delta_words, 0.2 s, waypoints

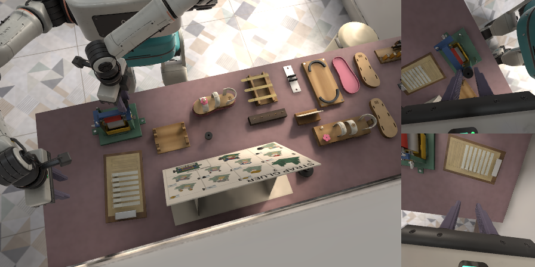R -359 837 128, 0 100 0, 25 0 -97, 42. L -218 860 408, 0 100 0, 15 0 99, 34. Base. Camera 999, 4 94 33, 100 -4 0

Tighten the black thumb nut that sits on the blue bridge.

R right 0 L right 0 cw 1
